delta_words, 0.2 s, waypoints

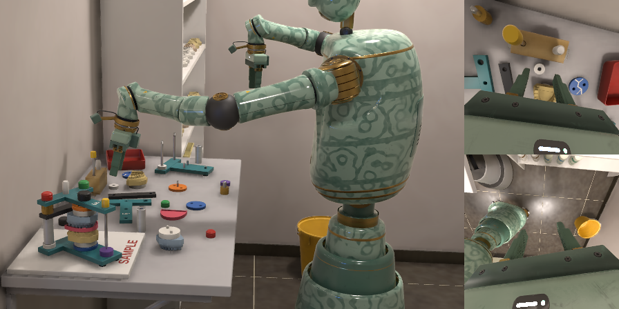R 94 439 2420, 0 100 -1, -26 1 96, 60. L -308 578 1836, -22 98 1, 6 0 100, 47. Base. Camera 1486, 1 28 96, 100 -3 0

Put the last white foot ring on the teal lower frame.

R right 0 L left 4 down 7 near 5 ccw 1 tipleft 1 B500500500
